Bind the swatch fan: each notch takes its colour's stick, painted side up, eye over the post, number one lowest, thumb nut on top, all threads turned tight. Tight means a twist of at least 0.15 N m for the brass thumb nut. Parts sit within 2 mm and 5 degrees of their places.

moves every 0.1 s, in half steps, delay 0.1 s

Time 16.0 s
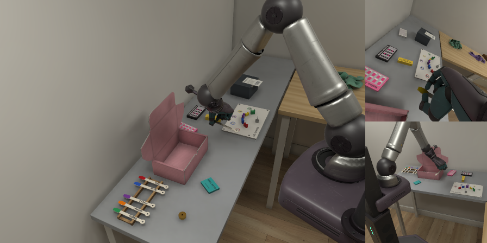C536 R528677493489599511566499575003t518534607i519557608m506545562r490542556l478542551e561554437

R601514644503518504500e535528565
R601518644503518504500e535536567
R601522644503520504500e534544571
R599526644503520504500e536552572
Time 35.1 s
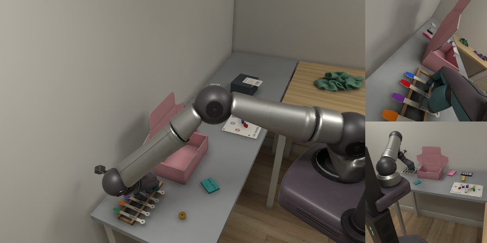C536 R457700422498600509554493584007t516531624i516563625m507544574r490541566l478539559e517600406

R504466501
R502474502
hold
R502492500
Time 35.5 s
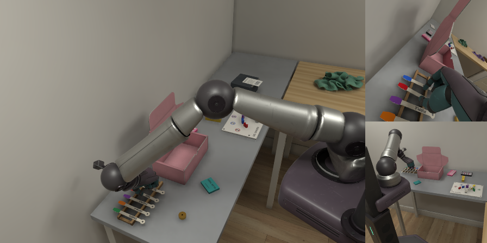C536 R458695422497600509554493584007t516531624i516563625m507544574r490541566l478539560e518596406

hold
hold
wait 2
Rt499496501i499506501
Rt499483503i499520503
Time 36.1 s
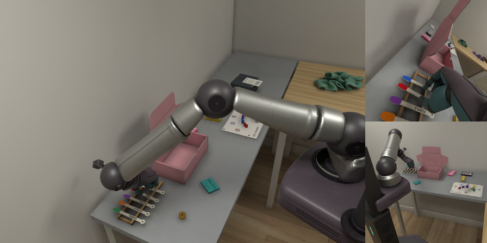C536 R457695422498600509554493584007t516531624i516563625m507544574r490541566l478539560e518595406

Rt499468502i499532501
Rt500463498i500534497
Rt501472496i501524495
hold
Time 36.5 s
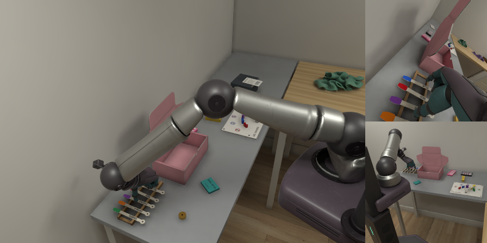C536 R457695422498600509554493584058t515498626i515597626m507544574r490541566l478539560e518595406

hold
hold
Rt500502501i500499501
Rt500515501i500483499
R500498502t500516500i500481497
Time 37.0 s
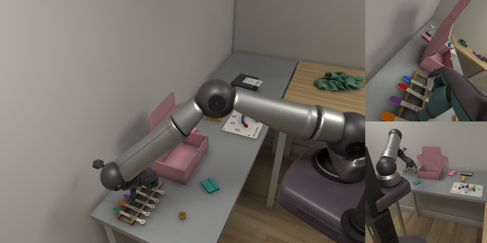C536 R457695422498600509554493584072t515488623i515606623m507544574r490541566l478539560e518595406

R498498502t500513500
R497498505500498502500t500506500i501487484
R495500505i501489486
R493500507i501490489e500510508
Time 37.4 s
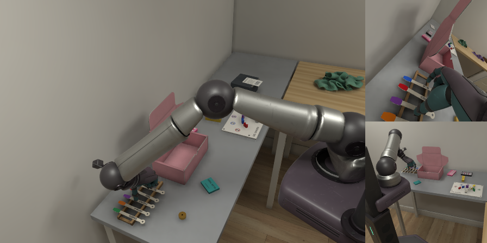C536 R457695422497600509554493584043t515505626i516584619m507544574r490541566l478539560e518596406

R490500510498496500500t500504494i501491497
R490498510498496500500t501511486i501488500
R488498510498496500500t501511483
R488498510498496502500t500509487
